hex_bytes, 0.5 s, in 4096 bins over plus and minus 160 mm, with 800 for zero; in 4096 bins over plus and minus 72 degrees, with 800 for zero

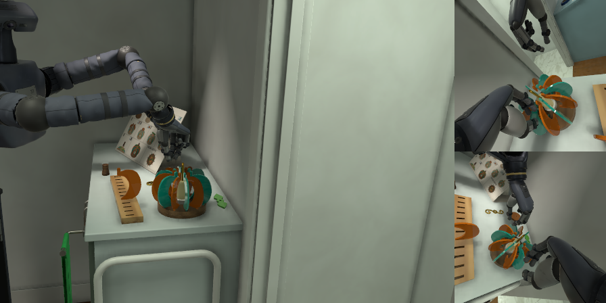R -156 411 1308, 0 100 0, 44 0 90, 12, tips 15 33 124, 24 61 126, 6 60 125, -10 41 66, -21 39 60. L -183 464 1484, 7 100 1, -82 5 57, 12, tips 15 -33 124, 24 -60 125, 6 -60 125, -10 -41 64, -22 -39 58. Base. Camera 1592, 1 28 96, 100 -5 0

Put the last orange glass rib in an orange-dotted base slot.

7FF802805800800800DE9800800800800800800800800800800800800800800800CA0B9B7A78507AAB7CE108008008008008008008008008008007FE8117F9801812800800800
